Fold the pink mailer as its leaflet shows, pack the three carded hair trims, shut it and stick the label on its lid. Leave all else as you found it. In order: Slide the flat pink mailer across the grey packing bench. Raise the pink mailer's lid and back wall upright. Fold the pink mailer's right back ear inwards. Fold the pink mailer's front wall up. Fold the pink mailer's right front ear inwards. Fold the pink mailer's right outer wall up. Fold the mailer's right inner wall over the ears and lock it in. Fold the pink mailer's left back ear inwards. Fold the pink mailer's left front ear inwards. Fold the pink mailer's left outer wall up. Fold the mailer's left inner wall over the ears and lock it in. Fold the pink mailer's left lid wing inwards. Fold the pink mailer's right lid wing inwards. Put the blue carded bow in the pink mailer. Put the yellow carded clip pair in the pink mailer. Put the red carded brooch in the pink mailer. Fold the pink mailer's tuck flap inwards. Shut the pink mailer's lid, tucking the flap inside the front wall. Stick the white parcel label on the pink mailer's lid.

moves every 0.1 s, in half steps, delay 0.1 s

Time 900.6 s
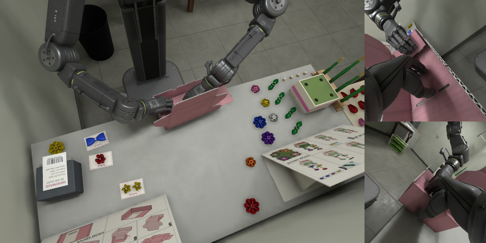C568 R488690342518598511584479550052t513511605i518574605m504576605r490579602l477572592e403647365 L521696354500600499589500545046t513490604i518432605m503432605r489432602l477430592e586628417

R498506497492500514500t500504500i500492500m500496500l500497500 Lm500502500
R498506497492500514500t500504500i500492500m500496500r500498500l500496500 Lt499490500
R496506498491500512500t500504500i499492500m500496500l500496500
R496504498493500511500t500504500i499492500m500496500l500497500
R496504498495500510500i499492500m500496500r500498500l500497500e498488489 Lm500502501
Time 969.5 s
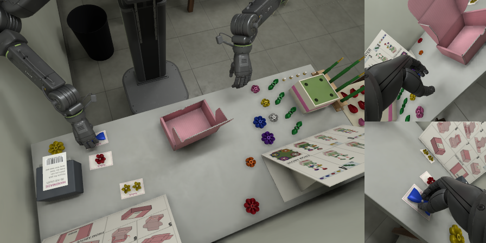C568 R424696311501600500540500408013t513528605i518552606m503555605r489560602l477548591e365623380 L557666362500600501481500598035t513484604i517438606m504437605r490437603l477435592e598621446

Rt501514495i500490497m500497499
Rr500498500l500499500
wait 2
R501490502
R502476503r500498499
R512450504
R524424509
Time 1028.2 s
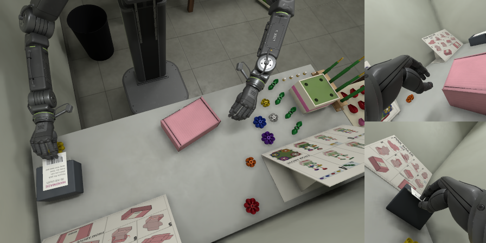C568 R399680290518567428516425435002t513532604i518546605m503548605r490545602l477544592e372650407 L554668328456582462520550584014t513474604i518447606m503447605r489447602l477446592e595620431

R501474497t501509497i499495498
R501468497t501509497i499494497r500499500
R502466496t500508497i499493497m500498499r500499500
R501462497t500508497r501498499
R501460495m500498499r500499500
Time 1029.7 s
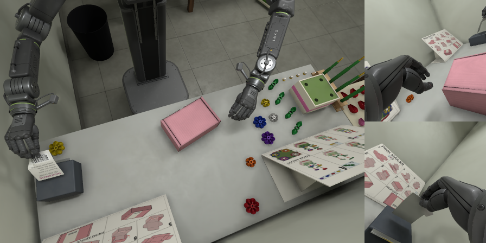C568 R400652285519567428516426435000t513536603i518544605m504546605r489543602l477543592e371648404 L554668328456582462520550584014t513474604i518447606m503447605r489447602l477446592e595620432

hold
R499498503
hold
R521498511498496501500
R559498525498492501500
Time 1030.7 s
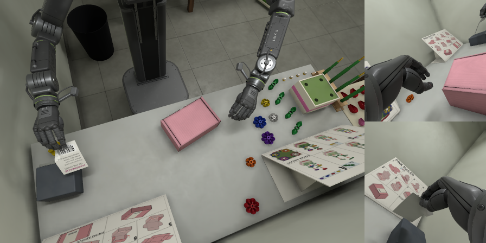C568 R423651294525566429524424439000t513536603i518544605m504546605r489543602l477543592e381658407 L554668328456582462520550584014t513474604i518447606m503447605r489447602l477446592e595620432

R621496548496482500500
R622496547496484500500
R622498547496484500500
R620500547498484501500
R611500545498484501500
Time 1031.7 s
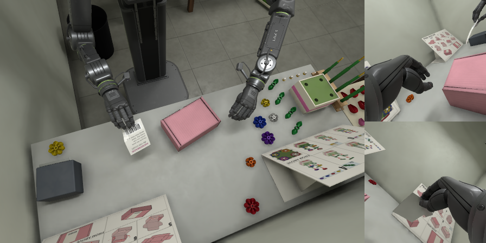C568 R470652311538563432536422448000t513535604i517544605m504545604r489542602l477543592e407671410 L554668328456582462520550584014t513474604i518447606m503447605r489447602l477446592e595620432

R585508535498492501500e555512509
R585508535498492501500e538506501
R586508534497490499500e527504491
R584510534497490499500e523502488
R584510534e534504494
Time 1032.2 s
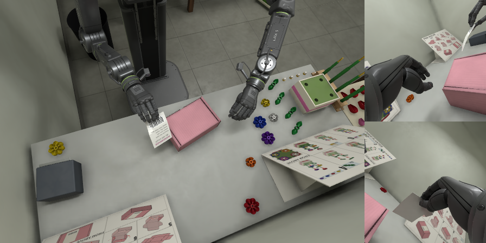C568 R486654317541562433539422451000t513535604i517544605m504545604r489542602l477543592e415673412 L554668328456582462520550584014t513474604i518447606m503447605r489447602l477446592e595620432

R584508534500492500500e545504501
R585508535498492501500
R585510535498490501500
R585508535498490501500
R569506528
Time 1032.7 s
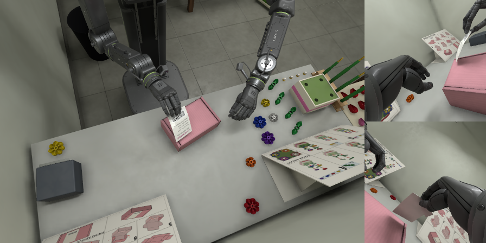C568 R504656324544562435542422455000t513535604i517544605m504545604r489542602l477543592e425673413 L554668328456582462520550584014t513474604i518447606m503447605r489447602l477446592e595620432

R544502518
R517500508499498498500
hold
hold
hold
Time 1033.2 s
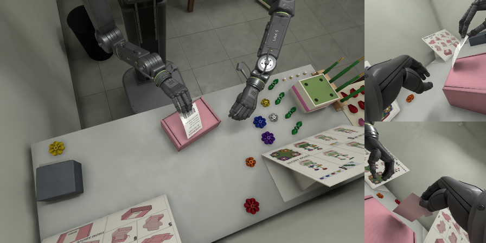C568 R512657327546561436543421456000t513535604i517544605m504545604r489542602l477543592e431673414 L554668328456582462520550584014t513474604i518447606m503447605r489447602l477446592e595620432

hold
hold
R496500500
R493500500
hold
R496498500
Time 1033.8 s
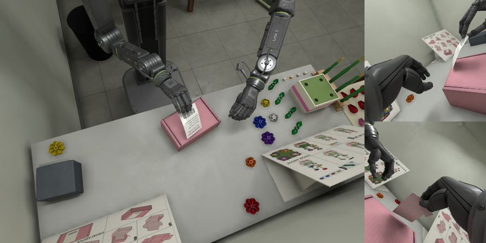C568 R512657327546561436543421456000t513535604i517544605m504545604r489542602l477543592e431673414 L554668328456582462520550584014t513474604i518447606m503447605r489447602l477446592e595620432

hold
hold
Re490500487
Re471498468
Re453496449
Re444490435
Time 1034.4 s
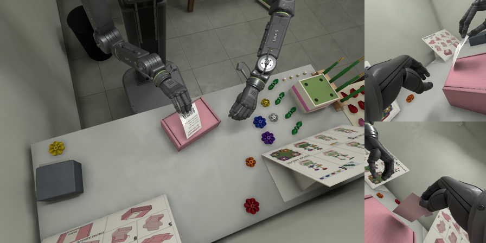C568 R512657327546561436543421456000t513535604i517544605m504545604r489542602l477543592e429673413 L554668328456582462520550584014t513474604i518447606m503447605r489447602l477446592e595620432

Re440486429
R498504501504506495500e461488447 L497498514500492500500
R502508499509518488500e501498486 L498498536500480500500
R506514499513524483500e531506516 L497498546500474500500
R507516500511522484500e538508528 L498496536
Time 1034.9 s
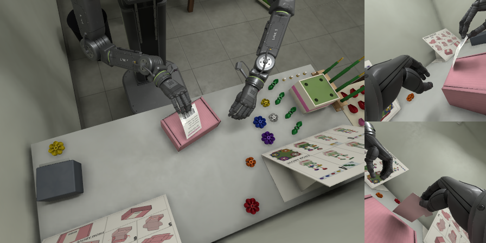C568 R512658326545562435540421453000t513535604i517544605m504545604r489542602l477543592e420672402 L554669330458582461517550585014t513474604i518447606m503447605r489447602l477446592e596619434

R504520502507514489500e524506525
R497522507e506502517 L498500504
R490524511e487500510
R485526518e474500504
R482526520e468498498
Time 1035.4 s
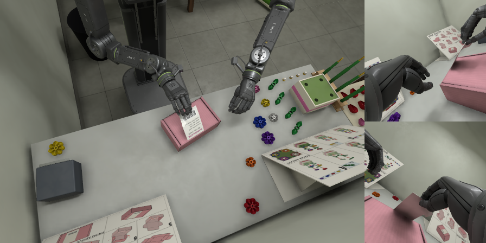C568 R512662327543562434529421445000t513535604i517544605m504545604r489542602l477543592e424673407 L554668334461582457510550586014t513474604i518447606m503447605r489447602l477446592e598617437

R482528520e466496495
R484530519e471496502 L483500492
R485532518499500498500e479500512 L457504472
R487534517 L433508454
R488534514496500498500e492504526 L420510446
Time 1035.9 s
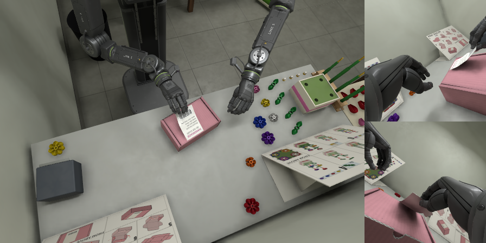C568 R509668331543561434529421446000t513535604i517544605m504545604r489542602l477543592e418672408 L552669333461582457510550586014t513474604i518447606m503447605r489447602l477446592e597617435

R488534512495500496500e492500521 L415510444
R488532512495500496500e490500515 L415510444
R490530511494500494500e494500513 L415508444
R491530508493500497500 L415510444
R494524506493500497500m500497498r501498499 L418512447
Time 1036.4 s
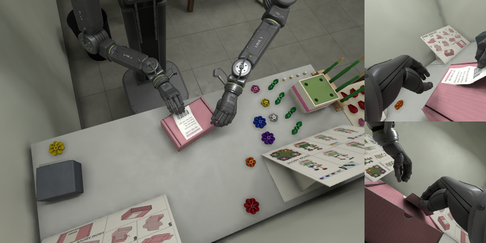C568 R507676333545558432526418448000t513535604i517544605m504545604r489543602l477543592e415673413 L533671320461582458510550586014t513474604i518447606m503447605r489447602l477446592e588619415

L426516451
L445522463
R498502501 L466530479e467522473
Rt500508497m499499499 L486530492e479524489
L496524500
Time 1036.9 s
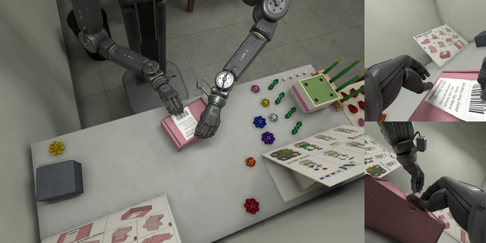C568 R507678334546556430525417450000t513534604i517543605m504544604r490543602l477543592e415673414 L521675311461582458510550586014t513474604i518447606m503447605r489447602l477446592e580622406

L499516503
L498510501
Rm500500501r500497498 L498508501t499502501
Ri500495498
Lt498505502
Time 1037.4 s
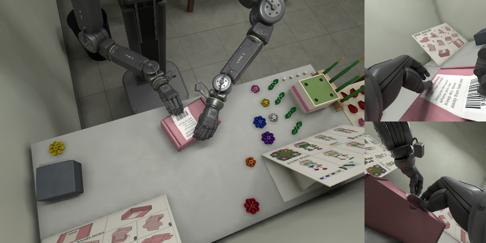C568 R507678334545556430526417450000t513534604i517543605m503545603r490544603l477543592e415673414 L521679311461582457510550586011t514470603i518447606m503447605r489447602l477446592e579625406

Rm501499500 Lt497507502
Rl500499500 Lt497508502
Lt497509502
Rt500507498i500496498r501497499 Lt496510502
Rt500502500i500499500r500499500l500501500
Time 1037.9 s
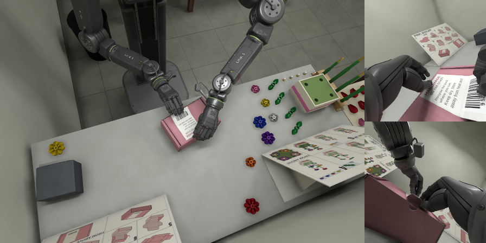C568 R507678334545556430525417450000t513534604i518543605m504545604r489544602l477542592e415673413 L521679311461582457510550586010t514470604i518447606m503447605r489447602l477446592e579625406

R498496501t500499500i500501500m500501500r500501500 Lt496511502
R499494498t500499500i500502500m500502500r500501500l500502500 Lt496512502
R501492497t500498500i500502500m500503500r500502500l500503500 Lt496513502
R502490496t500498500i500503500m500503500r500503500l500504500
R502490496t500494499i500507500m500506500r500508500l499507500 Lt495514502
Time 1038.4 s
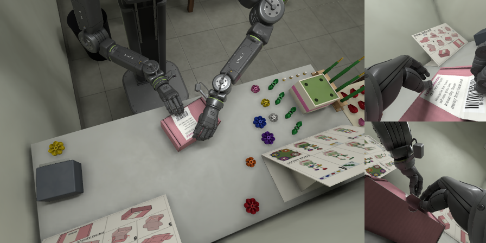C568 R507677333545556430525417450002t513532604i518545605m504547604r489545602l477545592e416673413 L521678311461582457510550586011t514470604i518447606m503447605r489447602l477446592e579625406

R501490495t500492500i500508501m500506501r500508500l500510500 Lt495514502
R501490495t500492500 Lt495515502
Rt500494500 Lt495516502
hold
Lt495517502
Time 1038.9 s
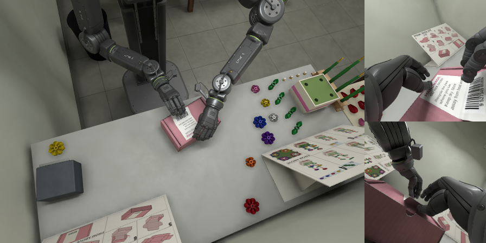C568 R507676332545556430525417450018t513522604i518553606m504553605r489554602l477555592e416673412 L521678311461581457510550586011t513471604i518447606m503447605r489447602l477446592e579625406

Rm500501500
Rt499501500 Lt495518502
Lt495518501
R496498505t499502500 Lt495519501
R493498511t499502500
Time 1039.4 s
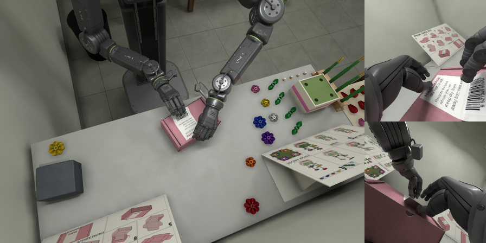C568 R507676332546556430525417450019t513522604i518553606m504554605r489554602l477555592e416673412 L521678311461581457510550586012t513472604i518447606m503447605r489447602l477446592e579625406

R487498517t499503500 Lt494519502
R486498523
R481498530t500503500 Lt493518502
R472500543t500503500
R464498552 Lt490516501
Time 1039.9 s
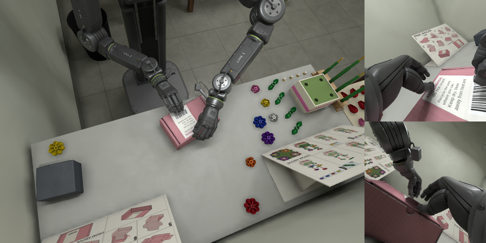C568 R505676336545555430525417450017t512524605i518553606m504554605r489554602l477555592e414673415 L521678311461581457510550586016t517476604i518447606m503447605r489447602l477446592e579624406

R457500561 Lt488515501
R462498553t500499499 Lt487514501
R479500531 Lt488514501
Rt500499500 Lt489514501
Lt489514500
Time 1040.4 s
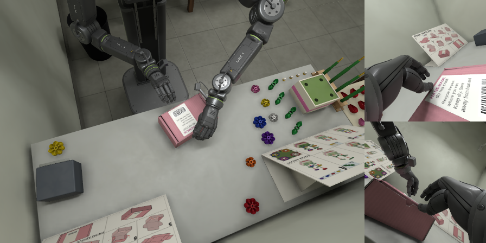C568 R498676346545556430525417450015t512526604i518553606m504554605r489554602l477555592e406671423 L521678311461581457510550586014t512474605i518447606m503447605r489447602l477446592e579625406

hold
Lt491516500
Lt492517501
Lt493517501
Lt494517501
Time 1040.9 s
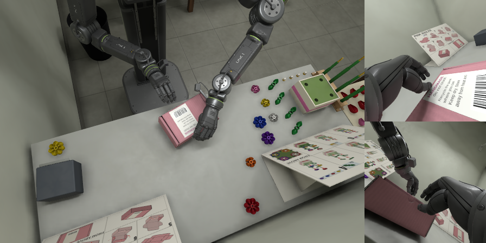C568 R499676345545556430525417450016t512525605i518553606m504554605r489554602l477555592e406671423 L521678311461581457510550586013t511473604i518447606m503447605r489447602l477446592e579625406

R501500502
Lt495517501
hold
hold
R500500500
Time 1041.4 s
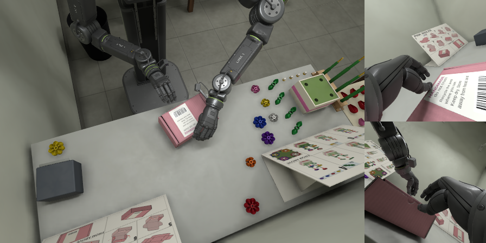C568 R499676346545556430525417450016t512525605i518553606m504554605r489554602l477555592e406671423 L521678311461581457510550586014t512474604i518447606m503447605r489447602l477446592e579625406

Lt494516501
L500508504
L497506507t495516501
L496506509
L495504510
Lt494513502
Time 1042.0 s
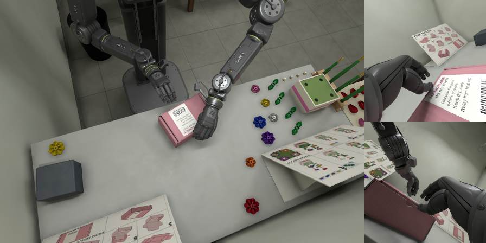C568 R499676346545556430525417450016t512525605i518553606m504554605r489554602l477555592e406671423 L520678312461582457510550586016t513475604i518447606m503447605r489447602l477446592e579625406

hold
Lt495513502
hold
hold
R494526506503486505500 Lt496513501
R490550511503472510500
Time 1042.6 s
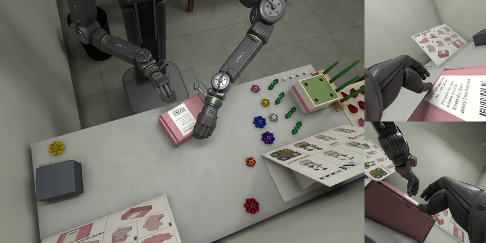C568 R499676345545556430525417450016t512525605i518553606m504554605r489554602l477555592e406671423 L520678312461582457510550586014t512474605i518447606m503447605r489447602l477446592e579624406

R488566512504462514500
R491562508503466512500 L499506505t496513501
R499548498503476510500 L490506518
R505532490 L480508533t497513501
L471508545
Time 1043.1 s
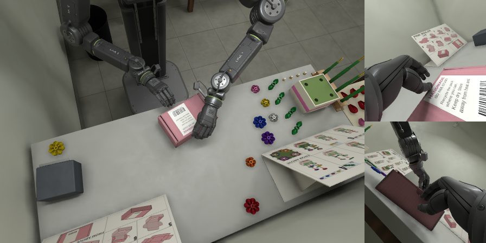C568 R498687347555561443542421456016t512525605i518553606m504554605r489554602l477555592e398669416 L519678313461582457510550586013t510473604i518447606m503447605r489447602l477446592e580624407

R504506495 L469508549t499514502
Rr500501500 L467508550t501515502
Rm499502501 L467510550t502516503
L467510550t503516503e505508511
L467512550t504517503e503506510
